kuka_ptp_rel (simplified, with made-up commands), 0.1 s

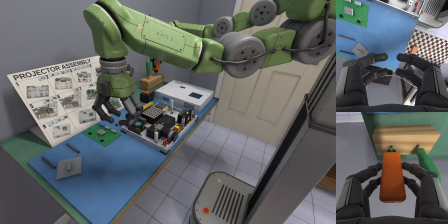R joints 2 47 6 37 162 71 68, 788 -217 172, 49 0 -87, 0 100 0, 38, tips 18 -27 146, 18 28 146, -18 28 146, -18 -27 146. L joints 40 -13 77 43 52 -137 28, 411 475 218, 0 0 -100, -96 -27 0, 16, tips 18 16 131, 18 -16 131, -18 -16 130, -18 16 130. Torso joints 812. Base. Camera 96 743 506, 43 -73 -53, -84 -54 6

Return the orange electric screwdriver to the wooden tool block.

R: PTP_REL {A1 0.04, A2 0.14, A3 -0.05, A4 -0.11, A5 0.03, A6 -0.02, A7 -0.04}
R: GRIP(39.8)
R: SET_thumb({thumb_x 0.0, thumb_y -1.6, thumb_z 0.2})
R: SET_index({index_x 0.0, index_y 1.5, index_z 0.3})
R: SET_middle({middle_x 0.0, middle_y 1.6, middle_z 0.4})
R: SET_ring({ring_x 0.0, ring_y -1.6, ring_z 0.4})
L: GRIP(16.2)
